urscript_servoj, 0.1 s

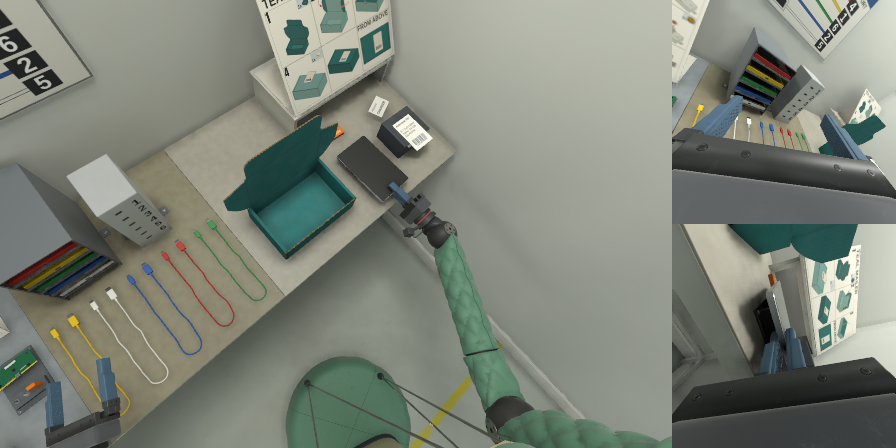R joints -7 2 16 87 106 -38 -15, 704 -337 33, 94 35 -1, 1 0 100, 8. L joints -33 14 23 122 -98 17 -34, 509 492 219, 99 -5 -9, -1 -91 42, 110. Torso joints 945. Base. Camera 411 127 956, 25 -25 -93, -40 -91 14
servoj([-0.1197, 0.0379, 0.2766, 1.5100, 1.8527, -0.6575, -0.2656]) # right
rq_move(236) # right
servoj([-0.5821, 0.2444, 0.4052, 2.1261, -1.7034, 0.2902, -0.5895]) # left
rq_move(0) # left
set_torso([0.945])
set_base([0.000, 0.000, 0.0000])

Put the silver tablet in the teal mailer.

servoj([-0.1286, 0.0421, 0.2742, 1.5399, 1.8494, -0.6518, -0.2451]) # right
rq_move(254) # right
servoj([-0.5824, 0.2446, 0.4050, 2.1258, -1.7017, 0.2898, -0.5912]) # left
